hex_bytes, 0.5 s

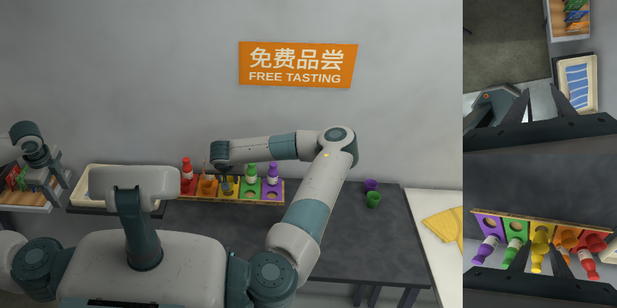R -25 995 1073, 5 87 49, -100 1 10, 45. L -537 888 896, 2 98 18, 9 -18 98, 59. Base. Camera 1076, -1 63 77, 100 1 0

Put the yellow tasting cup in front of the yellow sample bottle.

8187F782D7F88027F8A868008008008008008008A0800800800
